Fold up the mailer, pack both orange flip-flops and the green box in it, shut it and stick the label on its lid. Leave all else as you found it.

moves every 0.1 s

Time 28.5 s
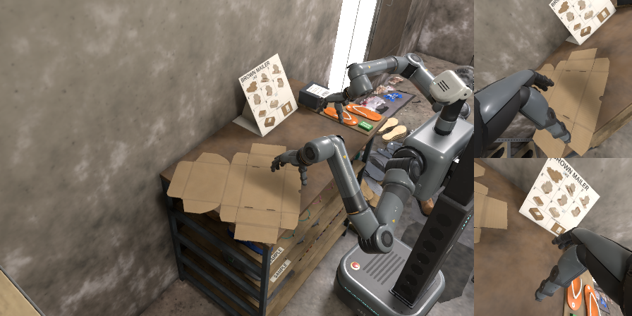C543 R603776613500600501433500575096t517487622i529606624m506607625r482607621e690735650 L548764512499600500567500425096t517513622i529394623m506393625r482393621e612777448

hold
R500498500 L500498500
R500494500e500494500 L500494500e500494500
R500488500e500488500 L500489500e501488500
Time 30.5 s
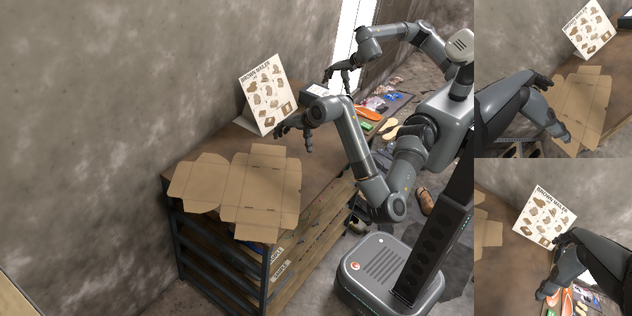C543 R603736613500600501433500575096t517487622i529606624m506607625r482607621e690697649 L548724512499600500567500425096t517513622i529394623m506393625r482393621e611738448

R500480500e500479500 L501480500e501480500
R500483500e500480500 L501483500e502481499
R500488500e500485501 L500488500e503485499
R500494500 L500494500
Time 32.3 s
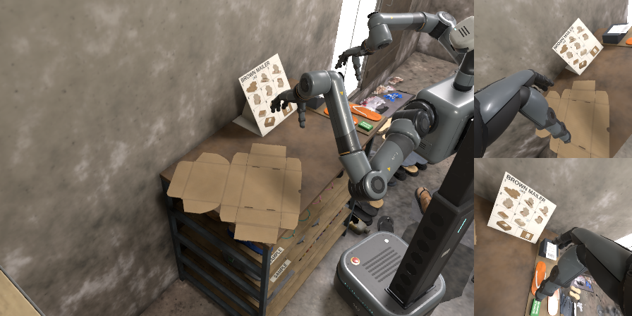C543 R617729628500600500446500584096t517487622i529606624m506607625r482607621e711688649 L546717537499600500554500416096t517513622i529394623m506393625r482393621e597730465

B500500435
B500499430
L501499501 B500499425
B500499422
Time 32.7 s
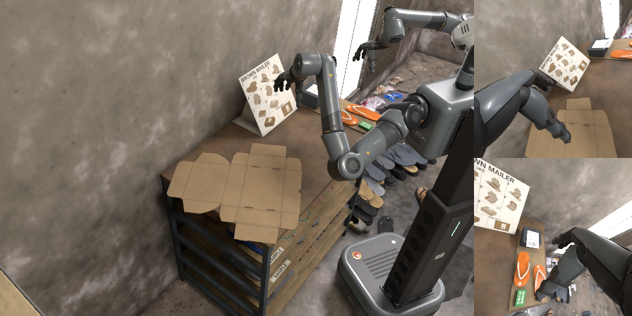C543 R637729642501600500464500593096t517487622i529606623m506607625r482607621e735688644 L549718567500600500536500407096t517513622i529394623m506393625r482393621e584730488

B500499420
R501499500 B500499419
B500499418
B500499418
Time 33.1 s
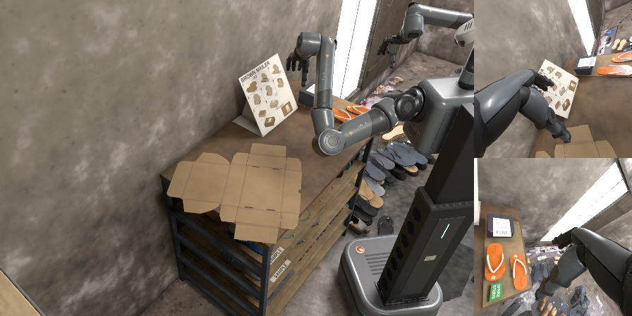C543 R667729655501600500491500600096t517487622i529606623m506607625r482607621e760688632 L563717606500600500509500400096t517513622i529394623m506393625r482393621e576730517

B499499416
B499499419
B500499422
B500499425
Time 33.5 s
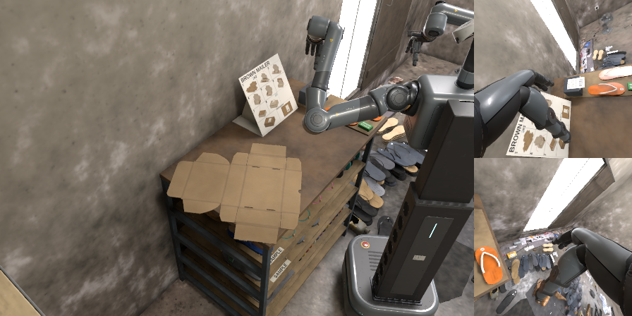C543 R699729659501600500516500599096t517487622i529606623m506607625r482607621e786689612 L586717638499600500484500401096t517513622i529394623m506393625r482393621e575729548

B500499430
B500499435
B499499441
B499499447
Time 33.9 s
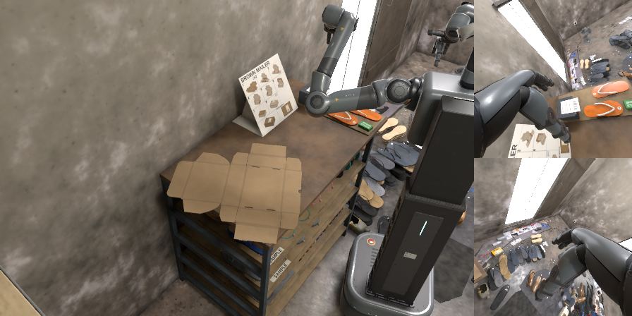C543 R723729656501600500535500593096t517487622i529606623m506607625r482607621e799689593 L607718658500600500464500407096t517513622i529394623m506393625r482393621e580729573

L505499498 B500499452
R503501498 B500499459
R500501499 B499499467
B499499475
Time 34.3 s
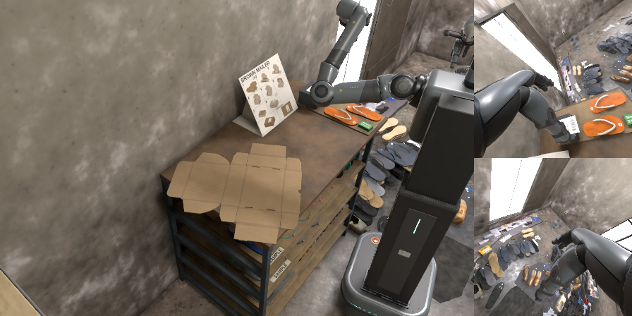C543 R739729652500600500546500589096t517487622i529606623m506607625r482607621e806689579 L624717668499600501453500412096t517513622i529394623m506393625r482393621e586729587

L498501499 B500499483
R500501500 L500500499 B500499491
L502500499 B498499498
B492499500
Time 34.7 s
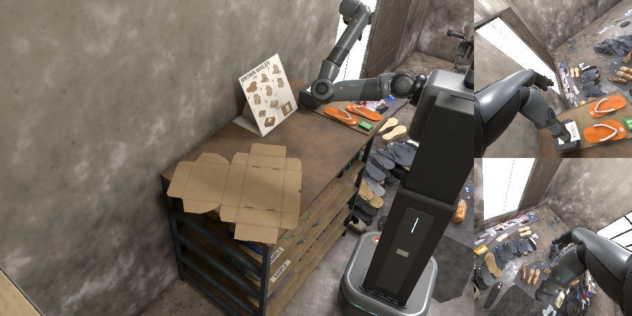C543 R743729650501600500550500586096t517487622i529606623m506607625r482607621e807689576 L629717671500600500450500414096t517513622i529394623m506393625r482393621e588730591

B483499500
B473499496
B464499491
B456500489
